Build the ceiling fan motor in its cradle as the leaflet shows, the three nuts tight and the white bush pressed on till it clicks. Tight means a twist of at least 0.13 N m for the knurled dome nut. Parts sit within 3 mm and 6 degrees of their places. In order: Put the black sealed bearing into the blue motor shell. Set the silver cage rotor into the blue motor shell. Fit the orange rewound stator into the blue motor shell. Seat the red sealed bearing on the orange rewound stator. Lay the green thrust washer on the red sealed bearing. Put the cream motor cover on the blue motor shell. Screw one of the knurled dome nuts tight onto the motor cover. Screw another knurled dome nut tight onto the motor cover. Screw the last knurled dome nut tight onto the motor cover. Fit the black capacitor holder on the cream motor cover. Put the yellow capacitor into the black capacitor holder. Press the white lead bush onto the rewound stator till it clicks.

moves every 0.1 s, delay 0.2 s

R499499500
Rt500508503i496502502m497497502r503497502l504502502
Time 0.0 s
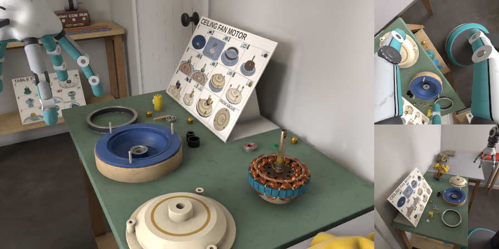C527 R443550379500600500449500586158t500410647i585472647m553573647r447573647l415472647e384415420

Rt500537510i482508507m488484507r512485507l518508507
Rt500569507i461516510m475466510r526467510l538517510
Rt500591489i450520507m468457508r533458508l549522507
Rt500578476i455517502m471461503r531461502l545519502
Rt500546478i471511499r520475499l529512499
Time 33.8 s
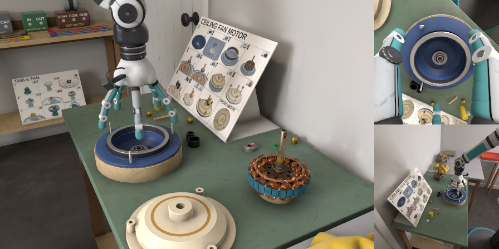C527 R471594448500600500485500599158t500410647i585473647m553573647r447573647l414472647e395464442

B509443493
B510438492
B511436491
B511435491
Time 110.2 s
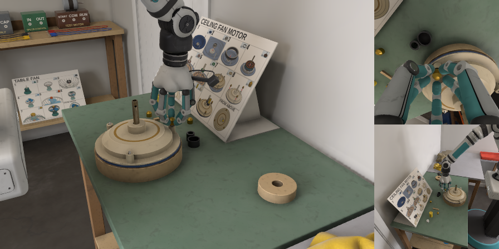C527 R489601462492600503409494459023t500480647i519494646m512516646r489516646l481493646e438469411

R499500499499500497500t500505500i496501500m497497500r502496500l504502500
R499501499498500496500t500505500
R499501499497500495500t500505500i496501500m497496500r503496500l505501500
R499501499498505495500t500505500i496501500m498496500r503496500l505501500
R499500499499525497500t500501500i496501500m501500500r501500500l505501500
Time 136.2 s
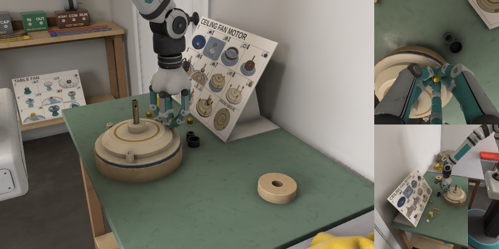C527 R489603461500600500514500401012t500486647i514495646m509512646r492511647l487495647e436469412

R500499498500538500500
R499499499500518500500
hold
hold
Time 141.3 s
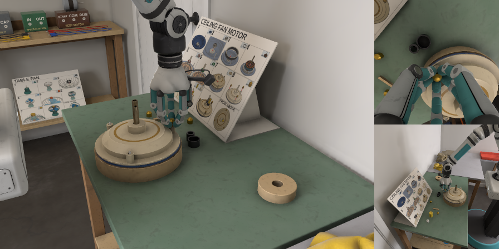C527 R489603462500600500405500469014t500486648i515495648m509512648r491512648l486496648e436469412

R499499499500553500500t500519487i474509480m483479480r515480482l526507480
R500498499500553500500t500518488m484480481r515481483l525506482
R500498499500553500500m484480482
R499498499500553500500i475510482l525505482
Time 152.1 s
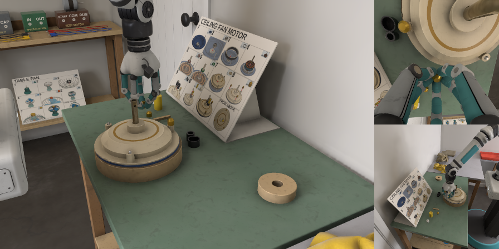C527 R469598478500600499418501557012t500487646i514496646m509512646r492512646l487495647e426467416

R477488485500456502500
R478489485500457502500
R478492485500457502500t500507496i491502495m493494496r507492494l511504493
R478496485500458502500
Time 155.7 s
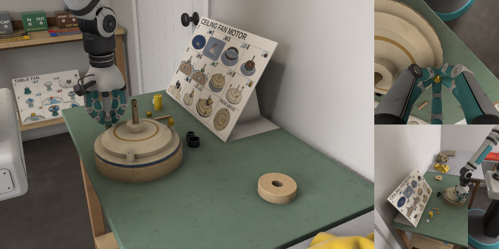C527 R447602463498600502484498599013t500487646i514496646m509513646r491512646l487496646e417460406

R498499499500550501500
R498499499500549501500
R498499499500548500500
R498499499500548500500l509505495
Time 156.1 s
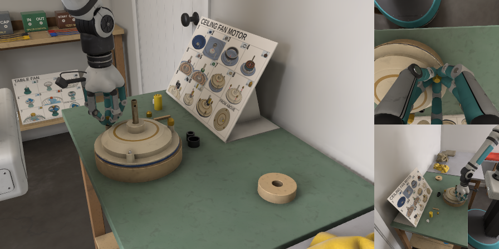C527 R447602463499600503556498583013t500487646i514496646m509513646r491512646l487496646e416460406

R499499499500548501500
R499499500500548501500
R499499500500548500500
R499499500500548500500
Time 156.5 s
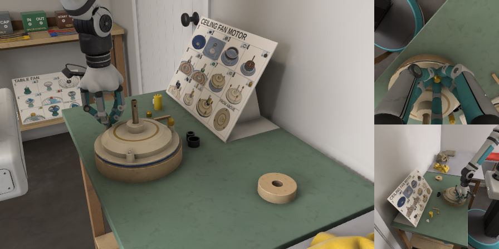C527 R446602463501600503597498524013t500487646i514496646m509513646r492513646l486496646e416460406

R499499500501549500500
R500499500501550500500
R500499500500550500500
R500499500500551500500
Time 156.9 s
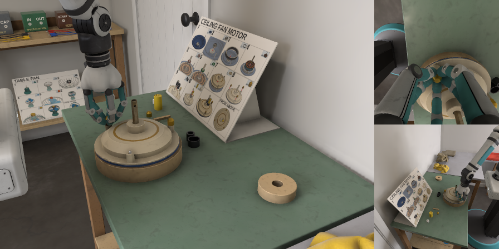C527 R446602464502600502592498461013t500487646i514496646m509513646r492513646l486496646e415460406

R501499500500552500500
R501499500501552500500
R501499499501552500500
R501499499500550500500
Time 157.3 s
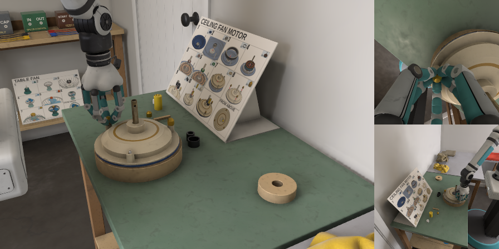C527 R447602464503600499539498408013t500487646i514496646m509513646r492513646l486496646e416460407

R501498499500533500500
R501497499
R500496499500502500500
R500495500
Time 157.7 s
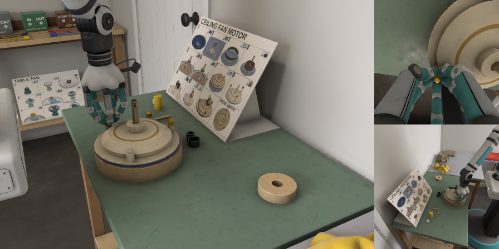C527 R447602464502600498472499404013t500487646i513496646m509512646r491513646l486496646e416461408

R500495500i492503496m492493495r507489493l510504494
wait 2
Rt500505497i494502496m493494495r506491494l508503495
Rt500502499i498501499m497498498r502496498l503501498
Rt500499500i501500500m501500500r499500500l499500500
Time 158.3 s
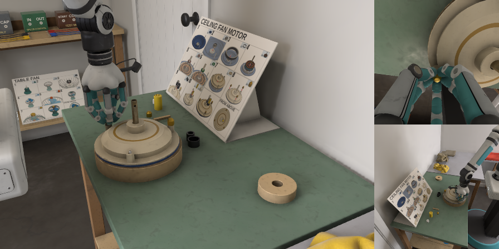C527 R447602464501600498472498404013t500487646i513497646m509513646r491513647l486496646e416461408

R500496499
Rt500499500i501499500m500500499r500500499l499500500
Rt500498500i501499500m500501499r500500499l499500500
Rt500497500i503499500m501503500r499502499l497499500
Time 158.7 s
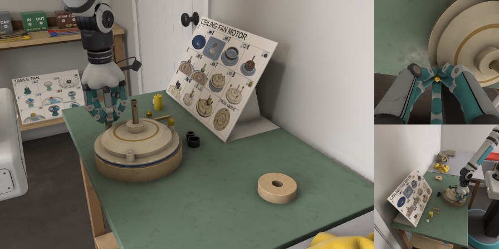C527 R447601464502600498472499404016t500487646i515497646m510514647r490514648l485496647e416460407

Rt500496500i503499500m502504500r498503499l497499500
Ri503499500m502502500r499503500l497499500
Rt500497500i502499500m501500500r500501500
R500499499500498500500m500499500l499499500
R500499499500480500500t500498501i501499500r500499500
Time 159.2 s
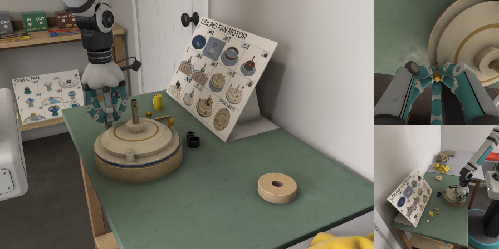C527 R447601464502600498472498404023t500483646i517495646m512517646r488517646l482495647e416460407

R500499498500460501500
R499499498500450501500
R499499499499448501500
R500499499499448501500
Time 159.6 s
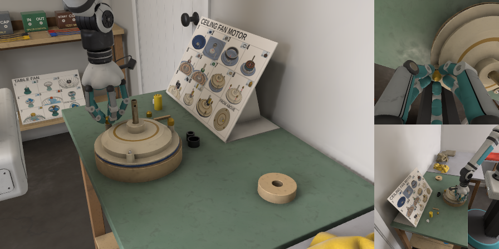C527 R447601464502600498502498400024t500480647i519495646m512516646r488516646l481494647e416460407

R500499499500448501500
R500499499500448501500
R500499499499448501500
R500500499499448501500
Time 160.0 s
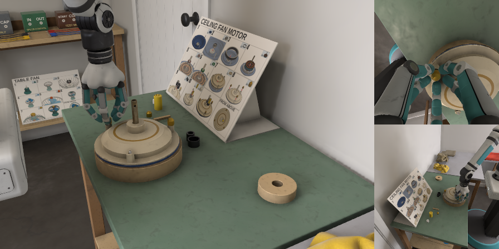C527 R447601464502600498572498431024t500480647i519494646m512516646r488516646l481494647e416460407

R499500499500448501500
R499499498500449501500
R500499498499449501500
R500499499499448501500
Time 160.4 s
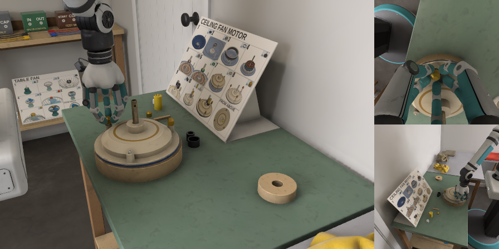C527 R447601464501600499600499503024t500480647i519494646m512516646r488516646l481494647e416460407

R500499499499448501500
R500499499500448501500
R500499499500448501500
R500499499499448500500
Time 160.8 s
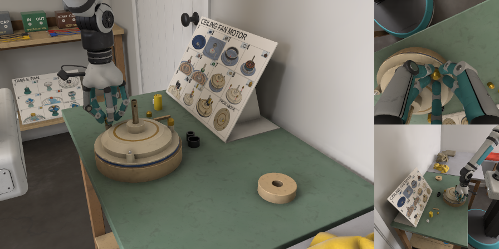C527 R447601464501600498569501572024t500480647i519494646m512516646r488516646l481494647e416460407

R500499499499448500500
R499499499499448501500
R500499499500448501500
R500499499500448501500
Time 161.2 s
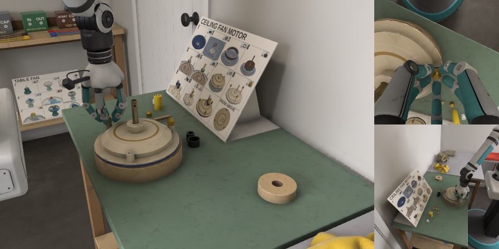C527 R447601464502600498497502600024t500480647i519494646m512516646r488516646l481494647e416460407

R500499499499448501500
R500500499499448501500
R500500499499448501500
R500499499500448501500
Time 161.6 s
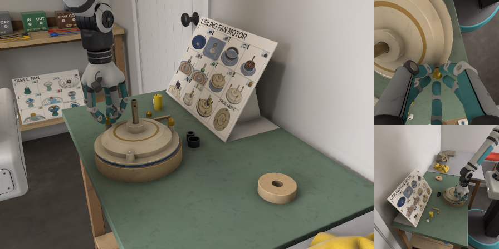C527 R447601464501600498427502568024t500480647i519494646m512516646r488516646l481494647e416460407

R500499499500448501500
R499499498500448500500
R499499499499448500500
R500499499499448501500
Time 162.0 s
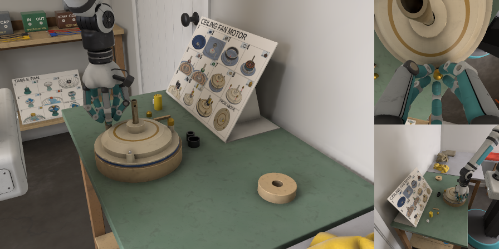C527 R447601464501600498400501506024t500480647i519494646m512516646r488516646l481494647e416460407

R500499499500451501500
R500499499500468501500
R500499499500488500500
hold
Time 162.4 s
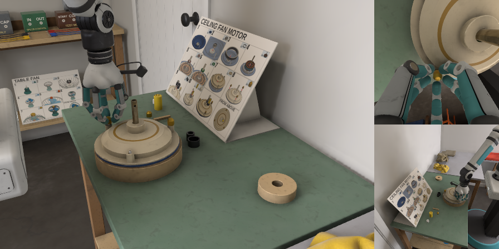C527 R447601464501600498431500428024t500480647i519494646m512516646r488516646l481494647e416460407

hold
R499500498t500504500i497500500m499498500r502498500l503501500
R499502497501500501500t500505500i496501500m497497500r503496500l505501500
R499502497t500505500i496501500m497497500
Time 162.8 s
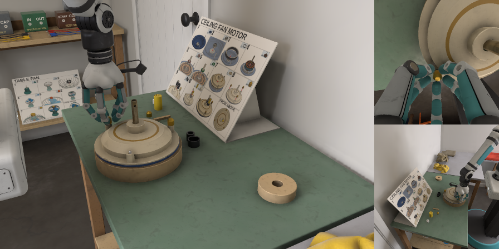C527 R447601464502600498439500421024t500480647i519494646m512516646r488516646l481494647e416460407

R499502497501504501500t500506500i495501500m497497500r503496500l505502500
R499501498501523501500t500504500i495501500m497496500l505502500
R499500498501542500500t500500499i500501500r500500499l501501500
R499500498500551500500t500504497i496503497m498497498r503495497l505501497
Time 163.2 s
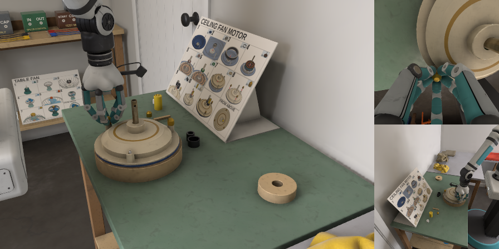C527 R447602464500600500434500425015t500485648i515495647m509513647r491513647l486495647e416460407

R499500498500553500500t500508495i491504494m495493494r505491494l510502493
R500500499500553500500t500510495i489505493m494493493r506490494l513503492
R499499499500552500500
R499499498500552500500m494493495r506492495l512501494
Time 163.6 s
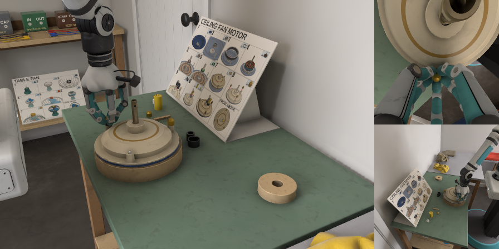C527 R447602464500600500400500491013t500486647i514495646m509511646r491512646l486496647e416460407

R499499498500553500500
R499499499500553500500
R499499499500553500500
R499499498500552500500
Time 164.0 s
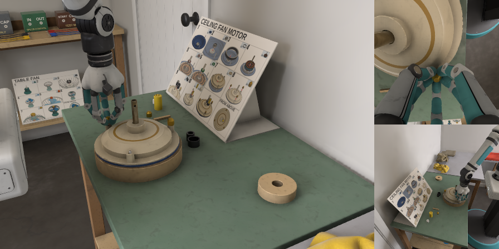C527 R447602464500600500424500565012t500486647i514495646m508512646r491512646l486496647e416460407

R499499498500552500500
R499499499500553501500
R499499499501553501500
R499499498500553500500
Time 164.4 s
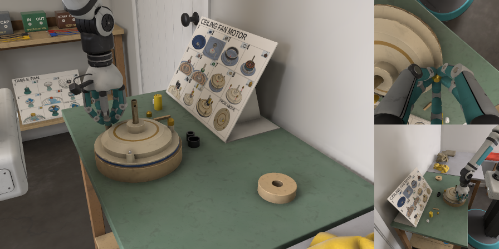C527 R447602463500600500493500600012t500486647i514495646m508512646r491512646l486496647e416460407

R499499499500552500500l512500493
R499499499500552500500
R500499499500553500500
R500499499500553500500
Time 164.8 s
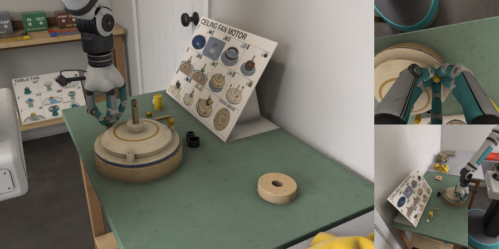C527 R447602463500600500567500575012t500487646i514495646m508512646r491512646l487496646e416460407

R499499499501553500500
R499499499501553500500
R500499499500552500500
R500499499500552500500m493493495r507492494l512499494
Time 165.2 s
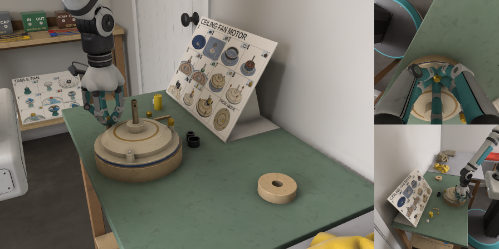C527 R447602464500600500600500504012t500487646i514495646m508512646r491512646l487496646e416460407

R500499499500553500500
R500499499500553500500
R500499499500553500500
R500499498500552500500
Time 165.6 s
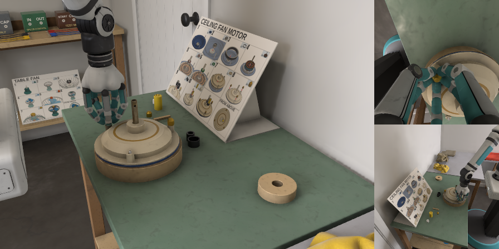C527 R447602464500600500573500431012t500487646i514495646m508512646r491512646l487496646e416460407

R500499498500552500500
R500499498500553500500
R500499499500539500500
R499499499500517499500
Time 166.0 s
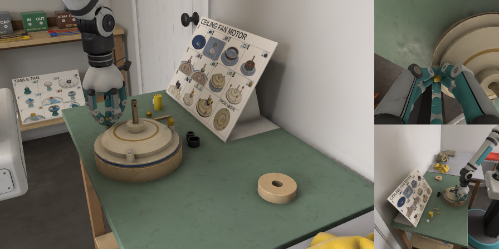C527 R447603464500600500502500400012t500486647i514495646m508512646r491512646l487495646e417460407

hold
R500499498500500500500
hold
Rt500507496m494493495r507493495
